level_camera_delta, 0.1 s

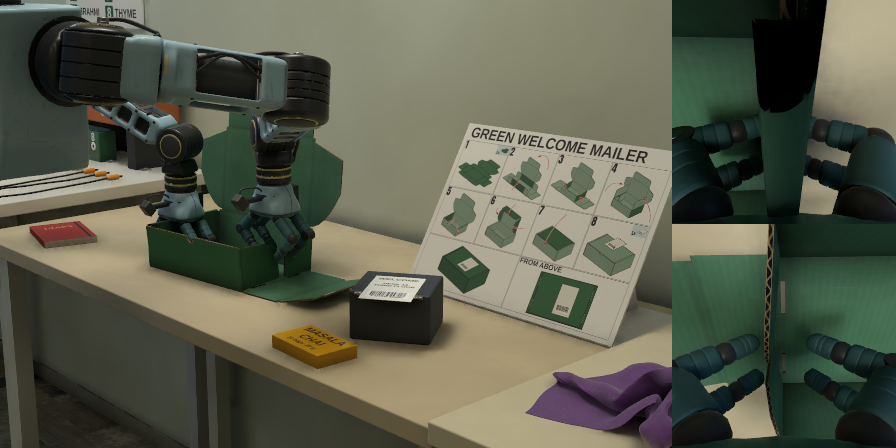R -108 482 1762, 0 100 0, -74 0 68, 36, tips 19 -27 112, 19 26 112, -19 26 112, -19 -26 112. L -293 524 1922, -3 100 3, -74 -4 67, 7, tips 19 8 106, 19 -15 106, -19 -14 106, -19 8 105. Base. Camera 524, 0 23 97, 100 1 0

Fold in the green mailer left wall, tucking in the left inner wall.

R501500501500500500493t500502498i500497498m500497498r500503498 L499512500500500501499t500499500i500501500m500501500r500497500 B500500500
